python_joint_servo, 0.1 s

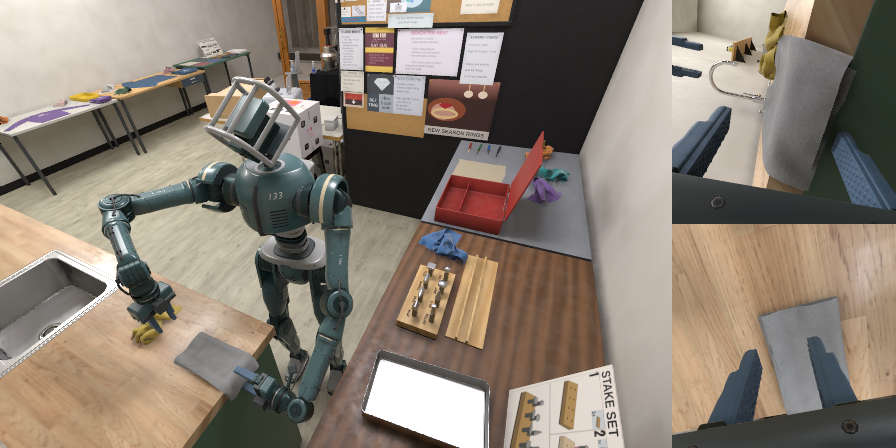R joints 99 40 -103 98 96 -82 -25, 478 -177 220, 0 0 -100, -99 14 0, 40. L joints 44 15 -54 28 139 -88 -29, 497 62 60, -14 -99 -4, 1 4 -100, 86. Torso joints 508. Base. Camera 844 551 1005, -74 -30 -61, -33 94 -7
right.servo_j([1.733, 0.700, -1.803, 1.709, 1.675, -1.431, -0.441])
right.gripper.move(0.040)
left.servo_j([0.775, 0.263, -0.943, 0.493, 2.430, -1.535, -0.506])
left.gripper.move(0.086)
torso.move(0.508)
base.move(0.000, 0.000, 0.000)

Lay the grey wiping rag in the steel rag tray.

left.servo_j([0.764, 0.265, -0.940, 0.532, 2.425, -1.507, -0.491])
